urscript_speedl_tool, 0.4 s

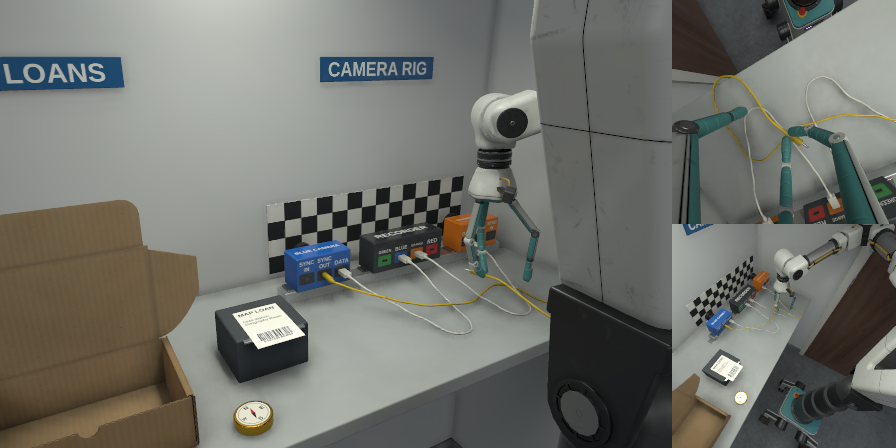R 296 396 871, 5 100 -3, -88 6 47, 49, tips 0 -69 199, 8 9 201, -8 9 202. Base. Camera 481, 0 33 94, 100 -1 0

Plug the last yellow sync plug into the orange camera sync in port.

speedl(in_tool([-0.185, -0.002, 0.000, 0.00, 0.02, 0.69]), a=5)
rq_move(167)
set_thumb([0.000, 0.000, 0.000])
set_index([0.000, 0.000, 0.000])
set_middle([0.000, 0.000, 0.000])
set_base([0.000, 0.000, 0.000])
